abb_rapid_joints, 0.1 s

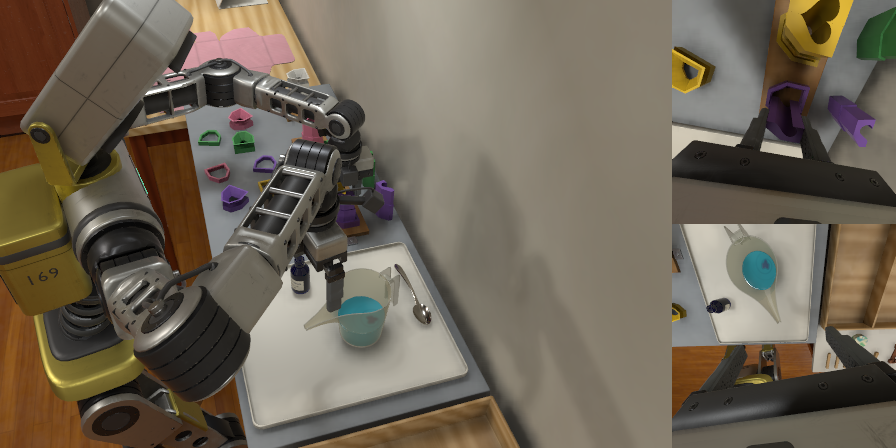R joints -4 123 27 127 -51 86 -135, 294 -276 1122, 0 0 -100, 0 -100 0, 110. L joints 85 13 -86 72 84 -91 -43, 509 33 937, 0 0 -100, 98 -20 0, 41. Torso joints 416. Base. Camera 45 -815 1806, 33 63 -70, 89 -46 1
T_ROB_R: MoveAbsJ [-3.7,122.8,27.0,127.0,-51.2,86.1,-135.3], vmax, fine, tool0;
T_ROB_R: g_MoveTo 110.0;
T_ROB_L: MoveAbsJ [84.7,13.0,-86.4,72.0,84.4,-90.7,-42.8], vmax, fine, tool0;
T_ROB_L: g_MoveTo 41.4;
Set_torso [416.5];
Set_base [0.0,0.0,0.0];

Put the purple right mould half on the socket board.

T_ROB_R: MoveAbsJ [-3.8,122.8,27.0,127.0,-51.2,86.1,-135.3], vmax, fine, tool0;
T_ROB_L: MoveAbsJ [84.6,13.0,-86.5,72.0,84.3,-90.5,-42.8], vmax, fine, tool0;
T_ROB_L: g_MoveTo 57.4;
Set_base [-0.1,0.0,0.0];
